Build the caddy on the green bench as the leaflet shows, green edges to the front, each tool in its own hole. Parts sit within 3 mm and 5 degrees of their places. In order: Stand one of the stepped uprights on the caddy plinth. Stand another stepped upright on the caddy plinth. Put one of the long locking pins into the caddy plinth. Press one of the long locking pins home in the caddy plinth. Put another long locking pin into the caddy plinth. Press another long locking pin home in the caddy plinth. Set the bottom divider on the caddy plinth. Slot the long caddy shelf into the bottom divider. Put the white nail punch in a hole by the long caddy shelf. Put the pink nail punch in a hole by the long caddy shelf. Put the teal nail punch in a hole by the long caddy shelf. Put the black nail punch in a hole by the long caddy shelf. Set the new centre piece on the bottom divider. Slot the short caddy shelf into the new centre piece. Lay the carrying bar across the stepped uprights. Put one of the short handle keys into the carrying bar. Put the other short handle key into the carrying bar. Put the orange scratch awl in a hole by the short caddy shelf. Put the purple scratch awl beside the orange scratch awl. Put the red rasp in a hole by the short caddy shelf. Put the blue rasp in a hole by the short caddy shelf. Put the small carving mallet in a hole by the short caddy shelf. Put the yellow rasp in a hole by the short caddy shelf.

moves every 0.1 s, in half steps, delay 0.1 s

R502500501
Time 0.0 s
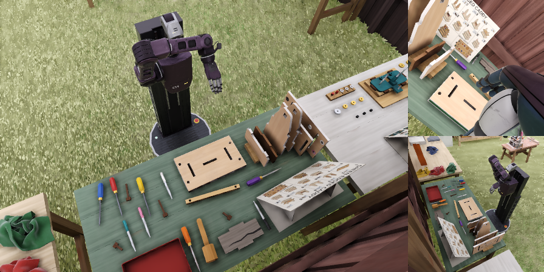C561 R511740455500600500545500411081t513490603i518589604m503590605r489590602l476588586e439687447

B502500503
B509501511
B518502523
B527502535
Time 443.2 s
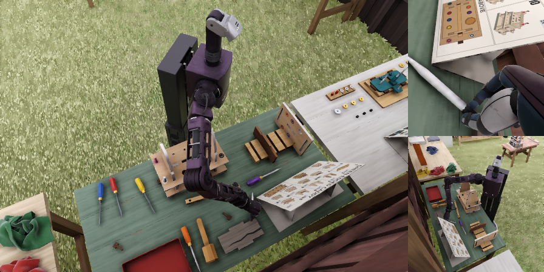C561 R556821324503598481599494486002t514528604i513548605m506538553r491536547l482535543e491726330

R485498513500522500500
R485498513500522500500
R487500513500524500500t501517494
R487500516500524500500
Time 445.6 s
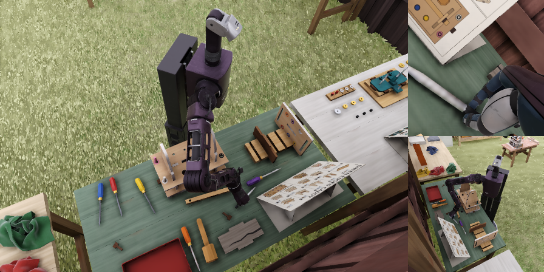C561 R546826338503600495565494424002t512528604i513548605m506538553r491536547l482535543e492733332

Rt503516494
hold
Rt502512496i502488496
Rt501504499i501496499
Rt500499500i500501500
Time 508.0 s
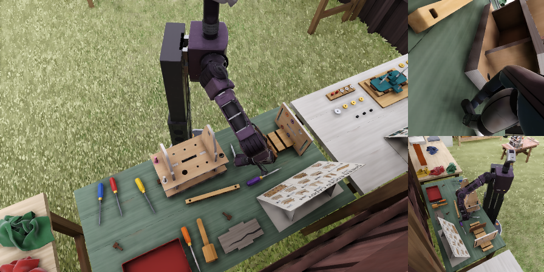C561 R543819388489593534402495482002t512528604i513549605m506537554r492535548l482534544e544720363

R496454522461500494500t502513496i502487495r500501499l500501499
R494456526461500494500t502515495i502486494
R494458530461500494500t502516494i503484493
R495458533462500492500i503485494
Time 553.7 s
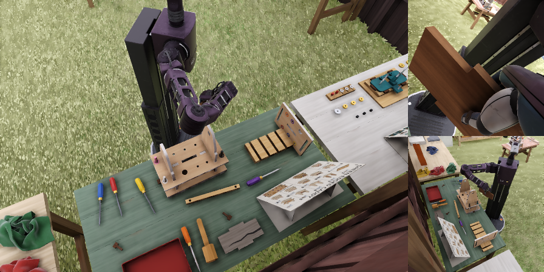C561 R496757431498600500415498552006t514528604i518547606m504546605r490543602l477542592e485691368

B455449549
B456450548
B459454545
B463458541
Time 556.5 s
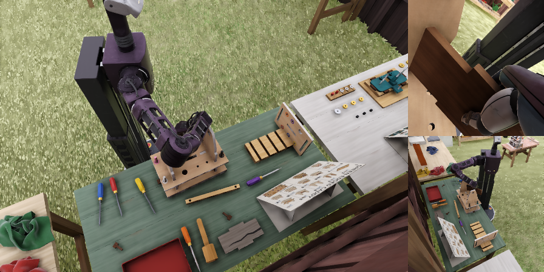C561 R471775401498600500404498527006t513528604i517547606m504546605r490543602l477542592e473699345

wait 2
R501498503
R500498504500502500500
R500498504
hold
R499498502
hold
R504502491500504500500
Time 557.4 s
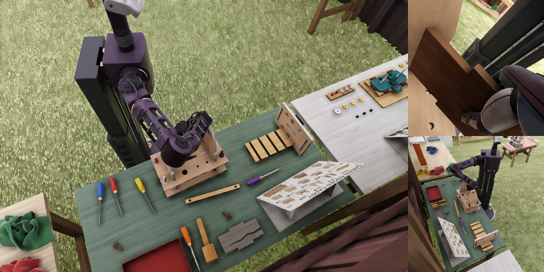C561 R472775401498600500404498528006t513528604i517547606m504546605r490543602l477542592e473699345

R512508472499512502500t500535482i499475486r501494497
R518512455497520501500
R522514446497524501500
R522514451497526501500
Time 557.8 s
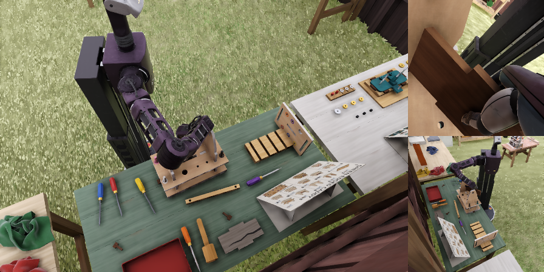C561 R474776394497600499407497537006t513528605i517547606m504546605r490543602l477542592e467700341

R520512461497524501500
R514510471498522499500
R510508480498522499500
R506506487500522500500
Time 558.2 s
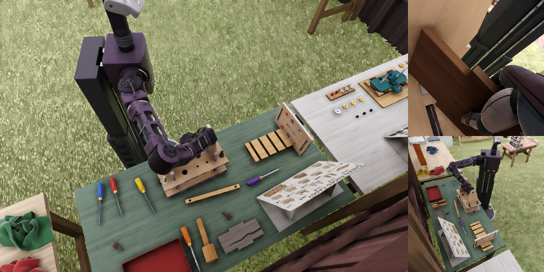C561 R478779386496600499414497552006t512527605i517547605m504545605r490543602l477542592e462700339

R506506487500522500500
R505506489500522500500
R504504491502520501500
R504504493504516502500
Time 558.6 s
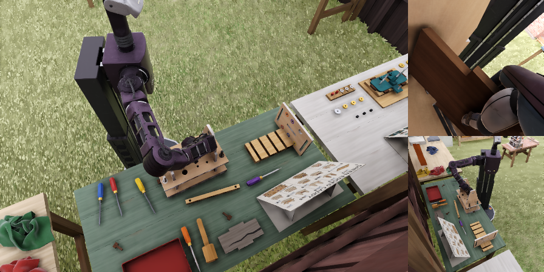C561 R479781384496600500423497564006t512527605i517546605m504545605r490543602l477542592e458701337

R504502497507512504500
R503502499508510506500
R501502498508508506500
R501502498509508504500
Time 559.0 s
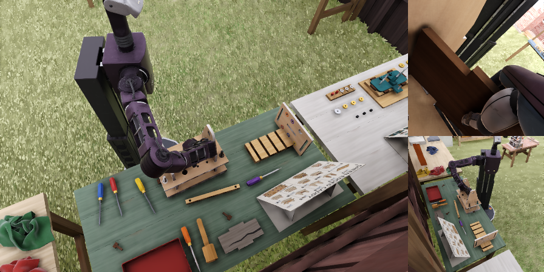C561 R480781383492600505429491570006t512527605i517546605m504545605r490543602l477542592e457702337

R501502498509510504500
R501502498509510504500
R501502498508510506500
R501502498508508506500
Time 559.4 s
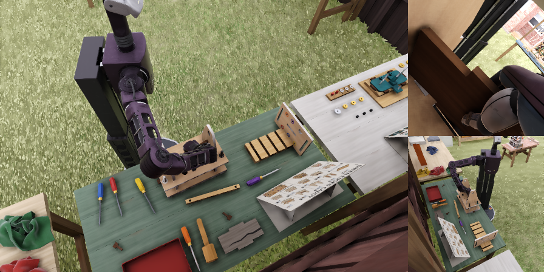C561 R480782382490599512434484574006t512527605i517546605m504545605r490543602l477542592e457703337

R501502498508508506500
R501502498511510505500t502537481i499477488m500493497r501495497
R501502498511510505500
R500502500507508504500
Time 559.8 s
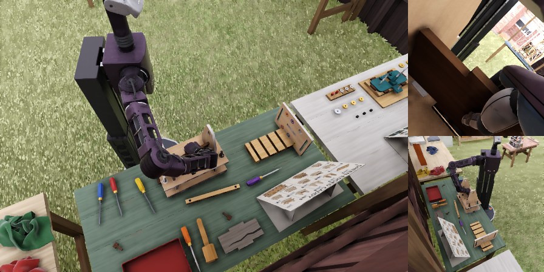C561 R480782382487597520440476576006t512528605i517547606m503546605r490543602l477542592e457704337

hold
hold
R499498502
hold
hold
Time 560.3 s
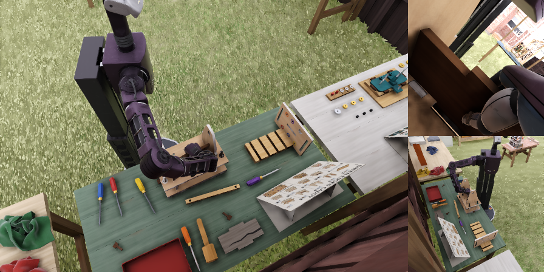C561 R480783381486597522442474577006t512528605i517547606m503546605r490544602l477543592e457704337

Rt502536481i499476487r500496498
R499500502497502501500
R498502504496506500500
R498504504496508500500
R499508502
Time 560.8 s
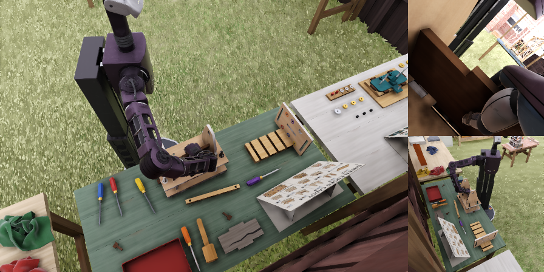C561 R480783382487597521445475580006t512528605i517547606m503546605r490544602l477543592e456704337

R500508500
R501504498498500499500
R502502496
R500502496
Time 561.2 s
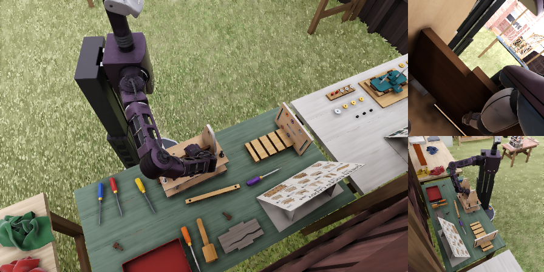C561 R481785381487597520445476580006t512528605i517547606m503546605r490544602l477543592e456704337

R502500496
R502500496
R500500500494500499500
R496502507483500494500
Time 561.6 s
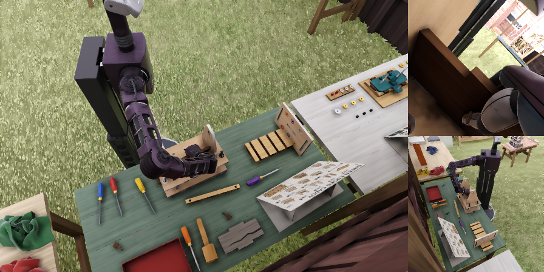C561 R481785380487597519445477581006t512528605i517547606m503546605r490544602l477543592e456704337

R494502513477500488500
R494502513477500488500
R495500511482500491500
R495502511484500492500
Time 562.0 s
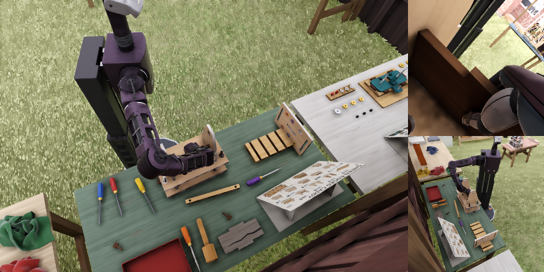C561 R480786382494600504444493583006t512528605i517547606m503546605r490544602l477543592e454703336

R495502511486500493500
R496502509491500496500
R496504507
R497506505
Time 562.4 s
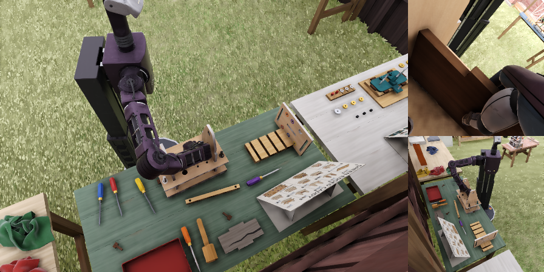C561 R480786383497600498444500583006t512528605i517547606m503546605r490544602l477543592e454703336

R498506504
Rt503536482m501492496l500499499
hold
hold
R499498502
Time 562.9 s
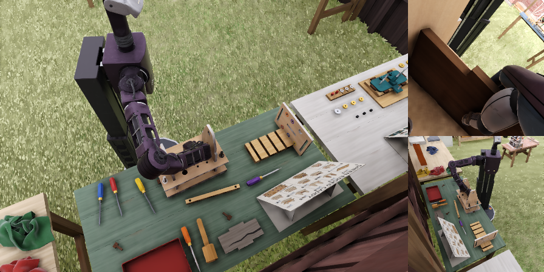C561 R480787383497600498444500583006t512528605i517547606m504546605r490544602l476542592e455703336

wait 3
R499500502t502528488i499481491m500494497r500497499l501499500
Rt500510497i500493498m500498499r500499500
Rt500499500i500501500m500501500r500501500l500501500
Rt500497500i499503500m500503500r500503500l499503500
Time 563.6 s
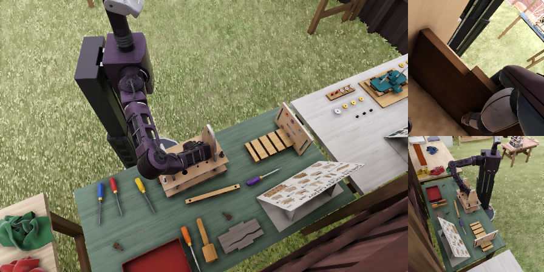C561 R480787383497600498444500583007t513527605i518547606m504546605r490544602l477542592e455703336

Rt500496500i500505500m500505500r500504500l499505500
Rt500487499i499514499m500516500r500517500l500517500
Rt500490499i500514499m500513500l500517501
Rt500494499i500509499m500509500l501514500
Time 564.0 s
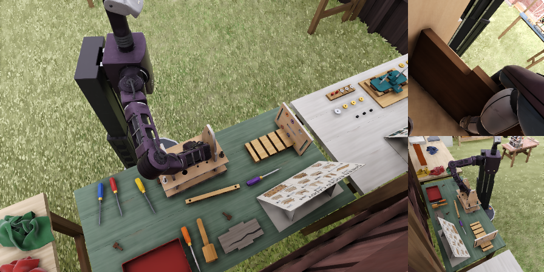C561 R480787383497600498444500583026t513518605i517557606m504557605r489555602l476554592e455703336

Rt500499500i501503500r500505500l501508499
Rt500501500
R499496502l500502500
R500476504
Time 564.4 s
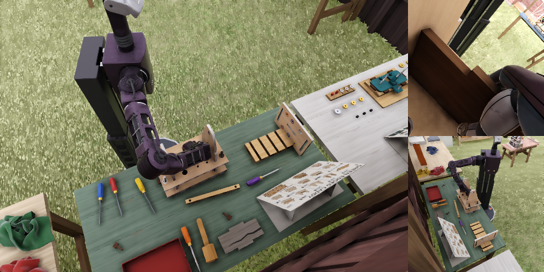C561 R480787383497600498444500583034t513516604i518563605m504562605r490563602l477565591e455703336

R500452504
R500428504
R498414508
R487420530
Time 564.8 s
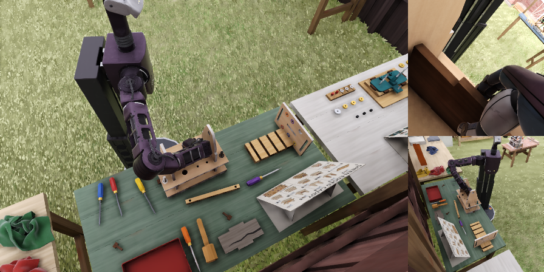C561 R480776383498600498444500583034t513516604i518563605m504562605r490563602l477565592e448700334

R477436551
R475454559
R479470552
R487484531
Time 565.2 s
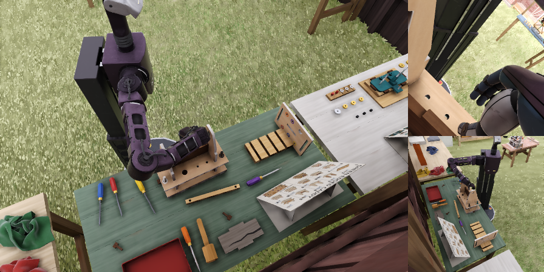C561 R475764393498600497444501583034t513516604i518563605m504562605r490563602l477565592e447699334

hold
hold
hold
hold
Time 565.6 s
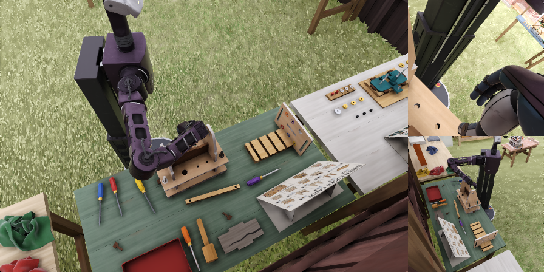C561 R475763395497600498444500583034t513516604i518563605m504562605r490563602l477565592e448699334

R516484517501496494500
R534466535502492487500
R549450554504488482500
R553444569505488480500t500499500i500501500m500502500r500501500l500501500
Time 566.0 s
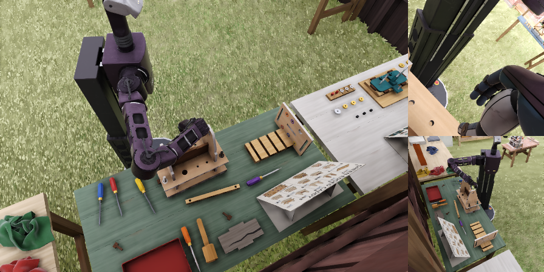C561 R480758400504600499440503580034t513516604i518563605m504562605r490563602l477565592e454697335

R545446585509488482500
R528452597511490487500t500498500i500502500m500502500r500502500l500502500
R503468602513494497500i500501500l500501500
R480482602513498504500
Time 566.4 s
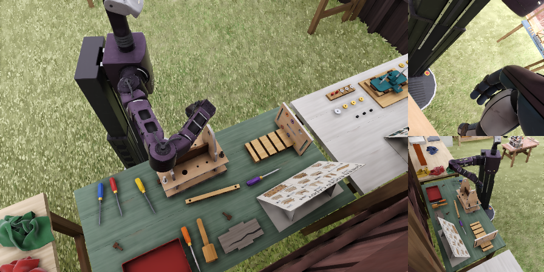C561 R487748418513599506435504576037t512514604i518564605m504564605r489565602l477567592e469693342

R469496585512502508500
R466504563508504511500
R478506536505502507500
R488502514
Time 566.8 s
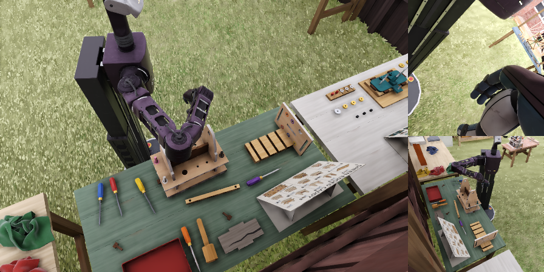C561 R482748431507599511436496577038t512514604i518564605m504564605r489565602l477567592e478694348

hold
hold
hold
B502502498
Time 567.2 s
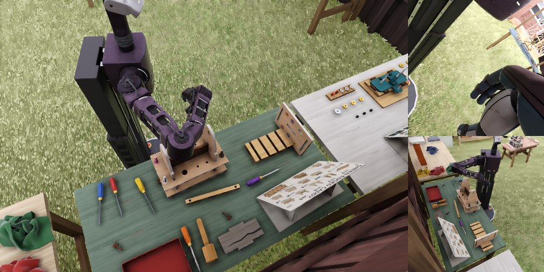C561 R481748432507599512436495577038t512514604i518564605m504564605r489565602l477567592e477694348

B507506493
B515512485
B523519478
B530526470
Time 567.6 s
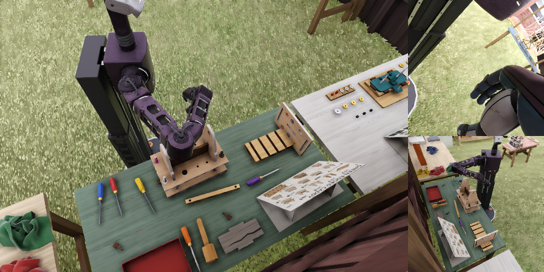C561 R485748433508599512439495579038t512514604i518564605m504564605r489565602l477567592e479694351

B537531464
B543535459
B547538454
B551540451
